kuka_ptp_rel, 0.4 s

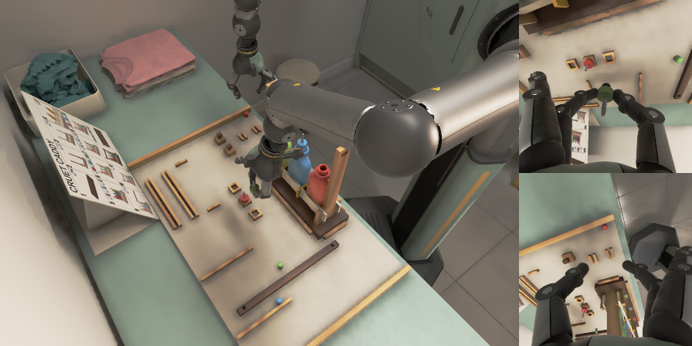R joints 97 32 -118 93 -64 4 -45, 551 -195 155, 1 1 -100, -96 -28 -1, 51, tips 0 -35 145, 23 100 132, 0 33 147, -23 102 129. L joints 98 34 -121 106 -57 -14 83, 551 170 157, 25 -2 -97, -23 97 -8, 18, tips 0 18 144, 23 -89 140, 0 -17 146, -23 -88 141. Torso joints 844. Base. Camera 569 718 949, -3 -60 -80, -100 7 -1

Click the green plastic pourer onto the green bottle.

R: PTP_REL {A1 0.07, A2 0.01, A3 0.03, A4 0.03, A5 -0.06, A6 0.05, A7 0.01}
R: GRIP(51.4)
L: PTP_REL {A1 8.94, A2 2.54, A3 4.22, A4 7.84, A5 -7.04, A6 6.58, A7 2.34}
L: GRIP(3.2)
